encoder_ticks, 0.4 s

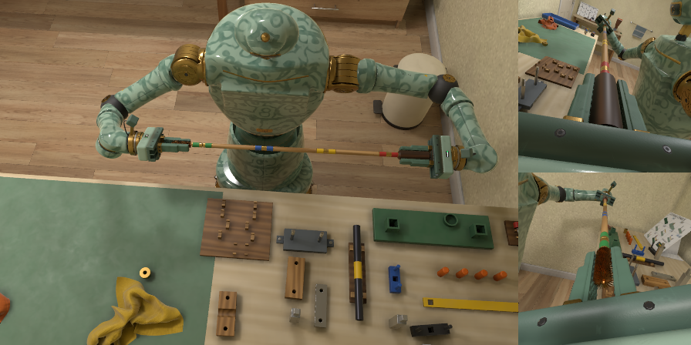R joints 34 57 6 121 -57 80 -102, 426 -208 248, -1 100 2, 89 1 46, 17. L joints -8 82 38 91 -46 115 72, 419 396 259, 1 -100 -2, -99 -1 14, 25. Torso joints 163. Base. Camera 1042 39 1295, -46 -3 -89, -7 100 0
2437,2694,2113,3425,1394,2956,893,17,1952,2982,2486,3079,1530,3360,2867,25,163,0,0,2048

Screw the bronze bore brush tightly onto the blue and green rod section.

2419,2831,2046,3432,1551,2869,1408,12,2062,2948,2409,3082,1507,3357,2286,0,163,0,0,2048
